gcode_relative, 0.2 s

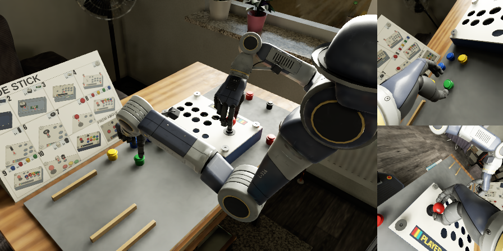R 403 -48 111, 0 0 -100, -20 98 0, 29, tips 16 24 125, 24 67 125, 6 68 126, -9 40 66, -21 39 59. L 545 215 76, 1 0 -100, -88 47 -1, 45, tips 15 -17 124, 24 -77 125, 7 -77 125, -10 -40 66, -22 -39 59. Base. Camera -35 630 715, 53 -58 -62, -73 -68 2

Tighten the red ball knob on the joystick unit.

T1 G91 G1 X0.2 Y0.1 Z-0.8 A0.1 B-0.1 C-9.1 S11.7
T1 M100 (thumb) 1.8 17.2 -5.6
T1 M100 (index) -1.0 -6.0 -2.9
T1 M100 (middle) 0.0 -5.8 -3.6
T1 M100 (ring) 0.0 0.0 -3.1
T1 M100 (little) -0.2 1.0 -2.1
T2 G91 G1 X0.0 Y0.0 Z0.0 A0.0 B0.0 C0.0 S45.1
